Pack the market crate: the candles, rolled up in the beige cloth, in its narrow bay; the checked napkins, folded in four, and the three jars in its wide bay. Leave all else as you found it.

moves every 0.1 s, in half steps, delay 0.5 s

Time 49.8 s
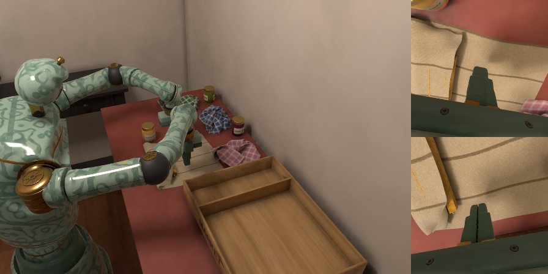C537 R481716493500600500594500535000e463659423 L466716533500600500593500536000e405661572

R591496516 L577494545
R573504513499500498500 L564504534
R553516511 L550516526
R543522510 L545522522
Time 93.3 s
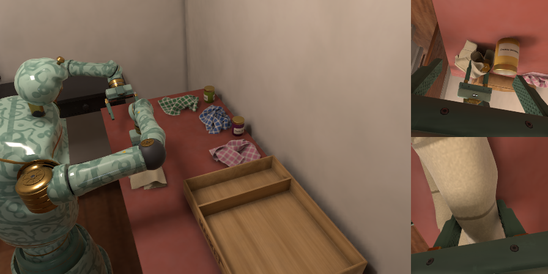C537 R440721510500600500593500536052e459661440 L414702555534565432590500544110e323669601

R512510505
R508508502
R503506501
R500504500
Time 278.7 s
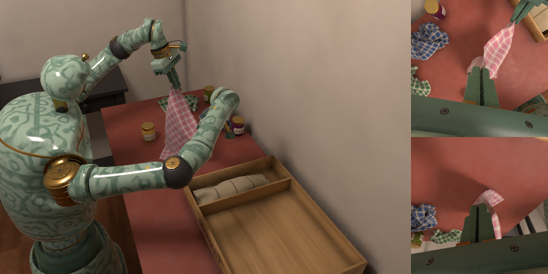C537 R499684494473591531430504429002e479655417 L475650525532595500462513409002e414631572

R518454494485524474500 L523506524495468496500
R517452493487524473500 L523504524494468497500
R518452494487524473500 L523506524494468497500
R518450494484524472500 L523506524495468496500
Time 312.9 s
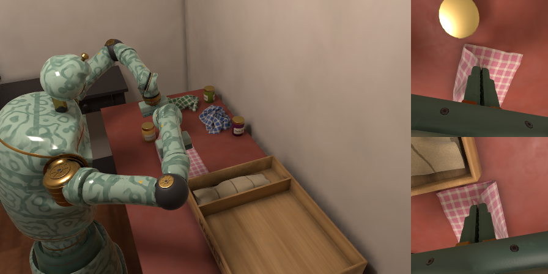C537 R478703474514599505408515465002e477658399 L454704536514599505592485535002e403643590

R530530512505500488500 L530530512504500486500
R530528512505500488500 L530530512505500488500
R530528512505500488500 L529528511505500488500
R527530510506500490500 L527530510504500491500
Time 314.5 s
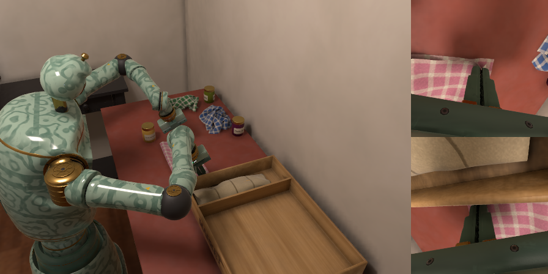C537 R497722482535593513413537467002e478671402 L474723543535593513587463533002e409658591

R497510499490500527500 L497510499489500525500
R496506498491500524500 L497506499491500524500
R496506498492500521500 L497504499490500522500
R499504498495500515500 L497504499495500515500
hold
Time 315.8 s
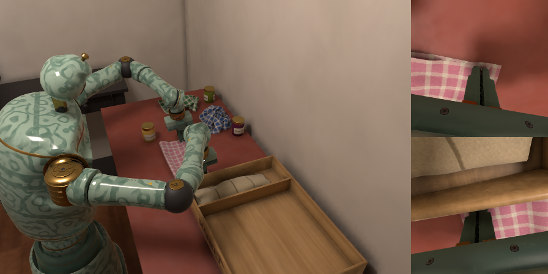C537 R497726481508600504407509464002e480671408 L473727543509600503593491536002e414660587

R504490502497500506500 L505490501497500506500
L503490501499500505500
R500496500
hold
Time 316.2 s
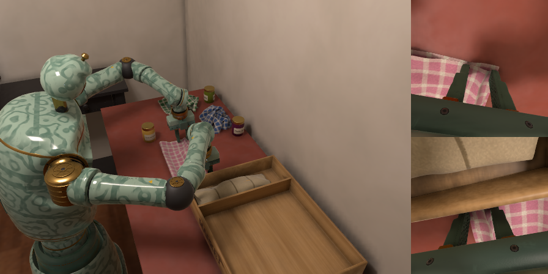C537 R498726482504600502407504464032e480670410 L475726544504600502593496536032e415660586

hold
hold
R497476502500500500524 L498476501500500500510
R495452503 L497450502
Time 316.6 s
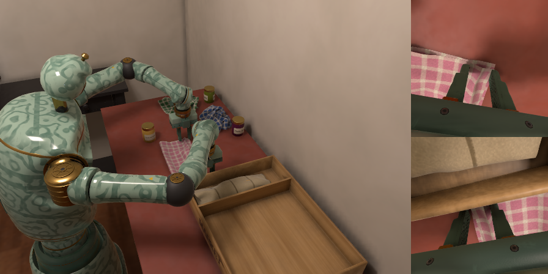C537 R499725482500600500407500464032e480669412 L476725544500600500593500536032e417660584

R491438505 L497436502
R491444505500498500500 L496440505
R488464512500484500500 L496452514499500498500
R484482516498470501500 L494466522495500496500
R482492520498462501500 L491474528495500496500
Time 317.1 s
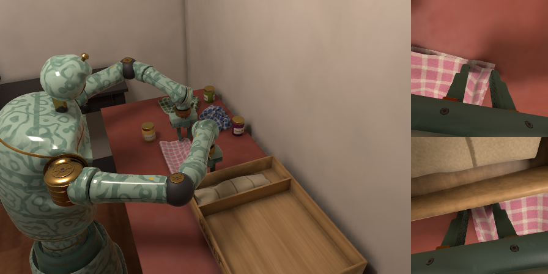C537 R499723482500600500407500464052e480668412 L476724544500600500593500536032e416659584

R482492520500462500500 L491476528495500496500
R482492520501460502500 L492474526495500496500
R482492517500460500500 L492474526495500496500
R483492519500460500500 L491474528495502496500
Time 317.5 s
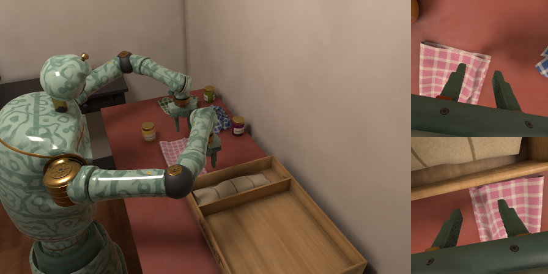C537 R497712484500600500410500457056e480661415 L475711546501600499593499536042e413652586

R481492518500462500500 L492476530495500496500
R482492520500462500500 L491476528495500496500
R482492520500460500500 L493474527494500497500
R482492520500460500500 L491474528493500495500
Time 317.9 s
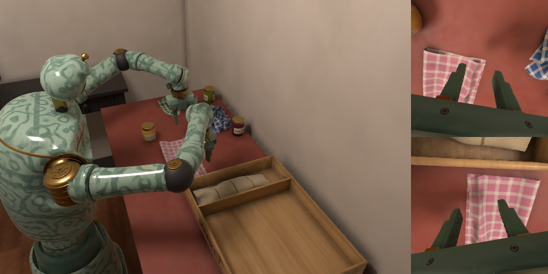C537 R494711489500600500425500434056e480659418 L474706552504600495593498536042e408651590

R481492518500462500500 L491474528494500494500
R481492518500462500500 L490474527495500496500
R482492517500460500500 L493474527495500496500
R483492519500460500500 L493476527495500496500
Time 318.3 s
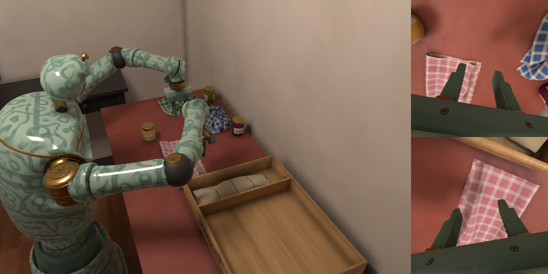C537 R490710493500600500447500415056e479657421 L472701558507599492593496535042e403651594

R482492520500462500500 L491476528495500496500
R481492518500462500500 L490474527495502496500
R481492518498460501500 L493474527495500496500
R482492517498460501500 L493474527495500496500
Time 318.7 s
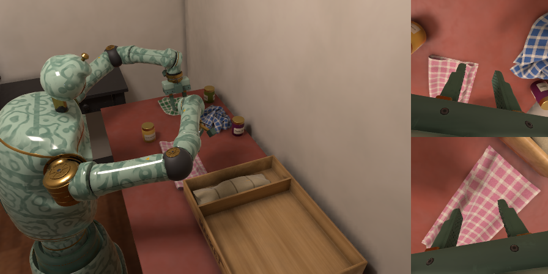C537 R486708497500600500473500404056e479655425 L471696564510599487593495536042e398651597

R482492520500462500500 L491474528495500496500
R482492520501462502500 L491474528495500496500
R482492517501464502500 L492476526495500496500
R490494511500476500500 L495484515
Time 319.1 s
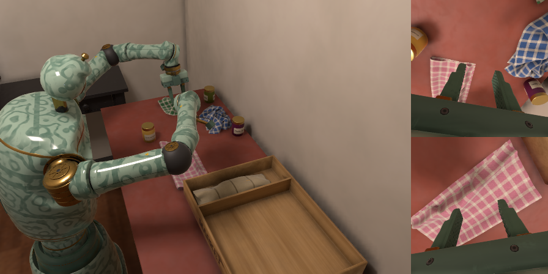C537 R483707501501600500501500400056e478653429 L469691570514598483593493535042e393650600

R495498503 L498494504
hold
hold
R494522501
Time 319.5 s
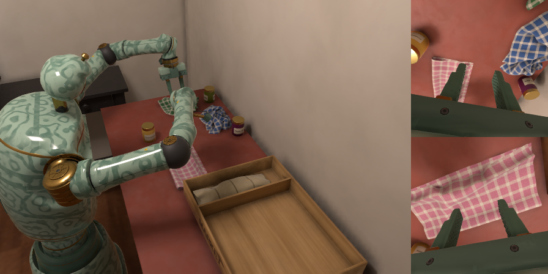C537 R479705505500600500529500404056e477651433 L468686576516597480593492536042e390650601

R489546504
R485560506500502500500
R485560506
R484558505
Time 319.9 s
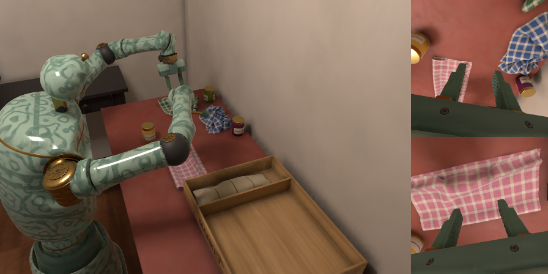C537 R478705506500600500536500407056e477651433 L467685577517596479593491536042e389650601

R486556504502502499500
R490542503
R496526500
R499516498
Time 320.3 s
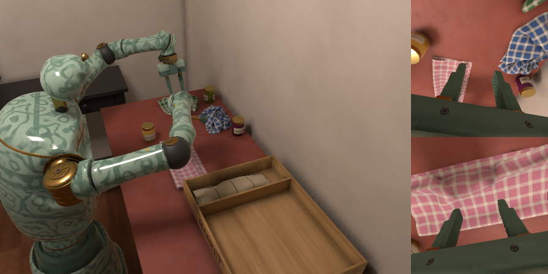C537 R476715507500600500535500406056e478657435 L467685577517596479593491536042e389650601

R499514498
R499508498
hold
hold
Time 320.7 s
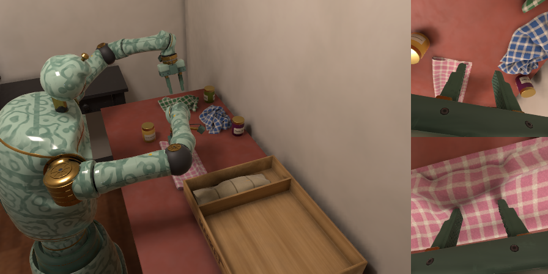C537 R474724508500600500534500406056e478663436 L467685577517596479593491536042e389650601

hold
R499506498497500499497
hold
R499506498498500501497
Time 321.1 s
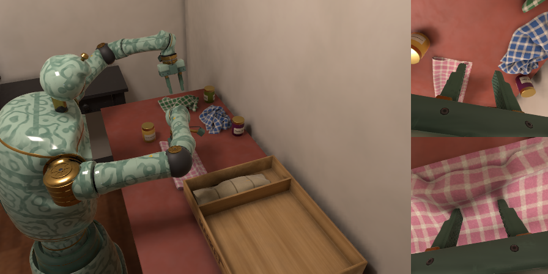C537 R474726508500600501534501406056e478664435 L467685577517596479593491536042e389650601

L500498500
R501506497499500498497
hold
R501506497497500499497
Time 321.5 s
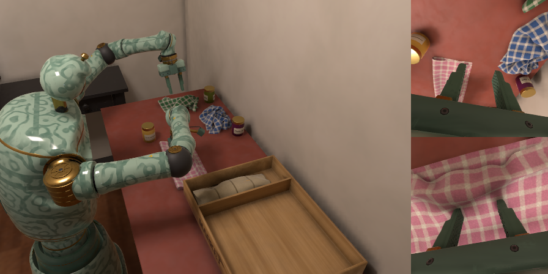C537 R474726508500600500534500406053e478664436 L467685577517596479593491536042e389650601

hold
R501506497498500501497
hold
R501506497499500498497
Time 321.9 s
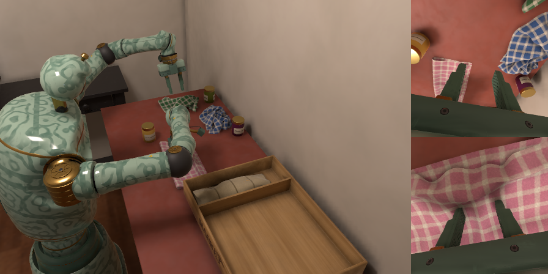C537 R474726508500600501534501406047e478664435 L467685577517596479593491536042e390650601

hold
R499506498499500498497
hold
R501506497498500501497
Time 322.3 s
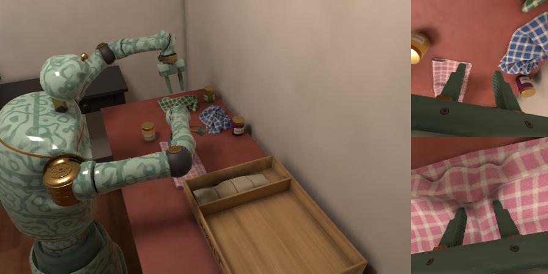C537 R474726508499600501534501406042e478664435 L467685577517596479593491536042e390650601

hold
R501506497497500499497
hold
R501506497499500498497
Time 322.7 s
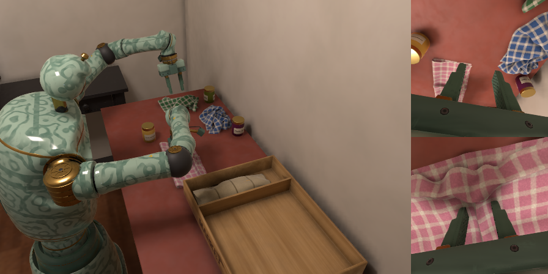C537 R474726508500600501534501406036e478664435 L467685577517596479593491536042e390650601

hold
R501506497500500500497
hold
R499506498497500499497
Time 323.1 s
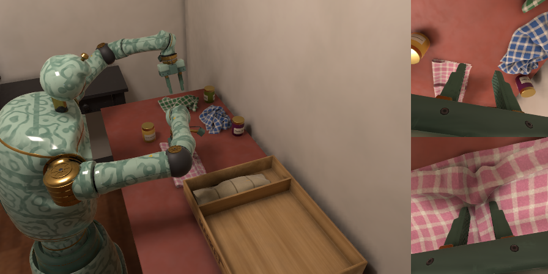C537 R474726508500600500534500406031e478664436 L467685577517596479593491536042e390650601

hold
R499506498498500501497
R501506497500500500500
R501506497500500500497
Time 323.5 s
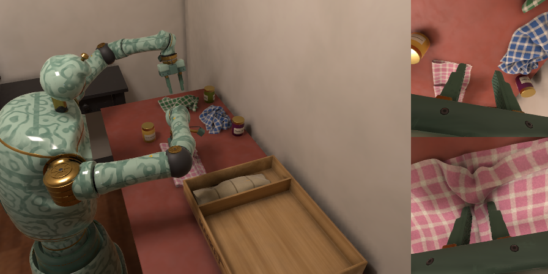C537 R474726508500600501534501406025e478664435 L467685577517596479593491536042e390650601

hold
R501506497497500499497
hold
R501506497500500500497
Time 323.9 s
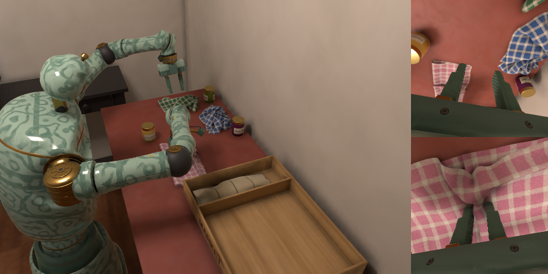C537 R474726508500600501534501406020e478664436 L467685577517596479593491536042e390650601

R501506497500500500500
R501506497500500500497
hold
hold
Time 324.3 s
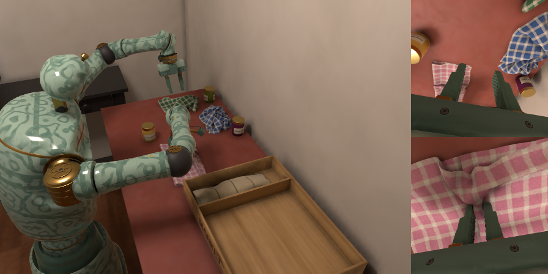C537 R474726508500600500534500406015e478664436 L467685577517596479593491536042e389650601

hold
hold
hold
hold
hold
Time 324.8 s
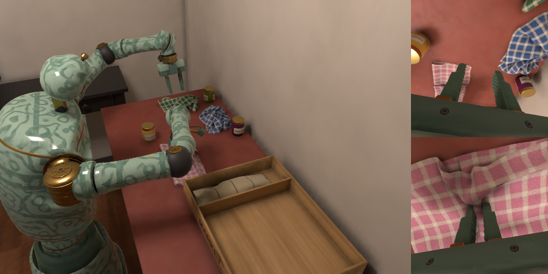C537 R474726508500600501534501406012e478664435 L467684577517596479593491536042e390650601

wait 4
R501506497497500499496
hold
R501506497499500498497
R499508498500500500500
R499506498500500500497
hold
hold
hold
R499498498
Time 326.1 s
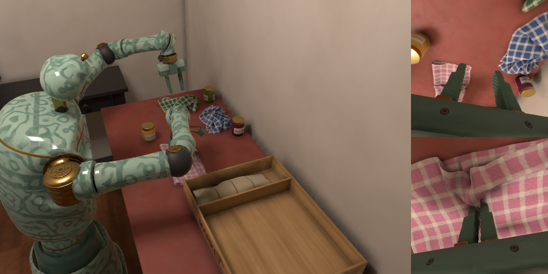C537 R474726508500600500534500406005e478664436 L467684577517596479593491536042e390650601

R499488498500500500504
R500478500
R500474500
R499476498
R500472500
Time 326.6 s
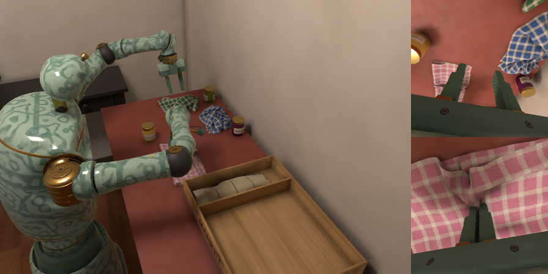C537 R474726508500600500534500406003e478664436 L467685577517596479593491536042e390650601

R500458500
R498442501
R497432499
R499430498498500501500
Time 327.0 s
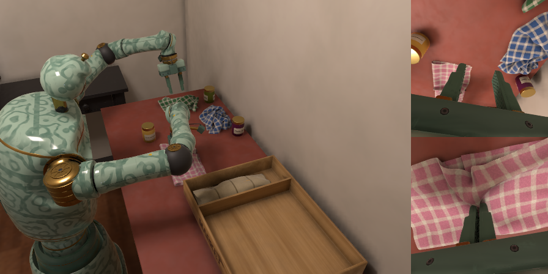C537 R474722508500600500534500406003e478661435 L467684577517596479593491536042e389650601

R500432500
R500432500
R499432498
R499432498
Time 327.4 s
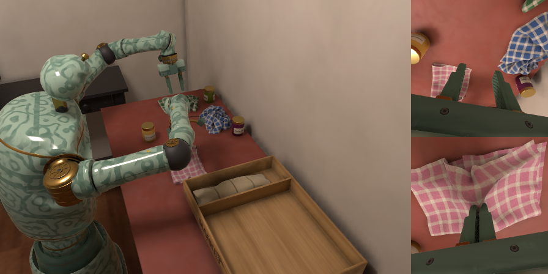C537 R474711508500600501534500406003e477655435 L467685577517596479593491536042e389650601

R498432501
R498436501
R498460501
R499484498
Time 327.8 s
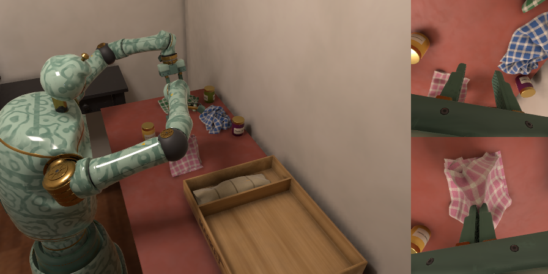C537 R474697508500600500534500406003e475646435 L467685577517596479593491536042e390650601

hold
hold
R500500500
hold
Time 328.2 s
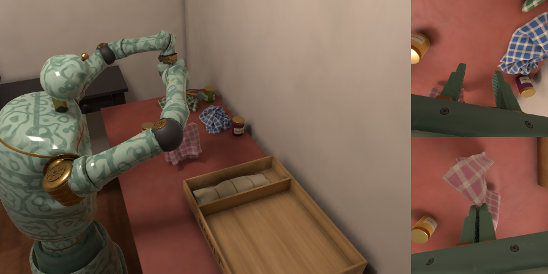C537 R474686508500600500534500406003e473640436 L467685577517596479593491536042e390650601

hold
hold
hold
hold
